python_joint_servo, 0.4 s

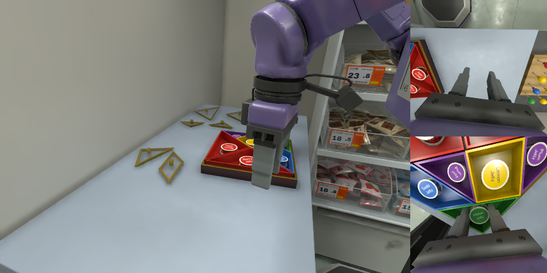R joints 136 -4 30 110 137 39 -7, 422 -55 39, 0 0 -100, 77 -63 0, 43. L joints 167 50 5 120 -38 -75 40, 420 340 153, 0 0 -100, 18 98 0, 41. Torso joints 726. Base. Camera 402 675 355, 32 -86 -40, -93 -36 1
right.servo_j([2.379, -0.065, 0.528, 1.924, 2.385, 0.683, -0.121])
right.gripper.move(0.043)
left.servo_j([2.917, 0.879, 0.090, 2.100, -0.668, -1.304, 0.700])
left.gripper.move(0.041)
torso.move(0.726)
base.move(0.000, 0.000, 0.000)

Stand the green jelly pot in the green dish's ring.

right.servo_j([2.385, -0.060, 0.531, 1.925, 2.384, 0.692, -0.127])
right.gripper.move(0.058)
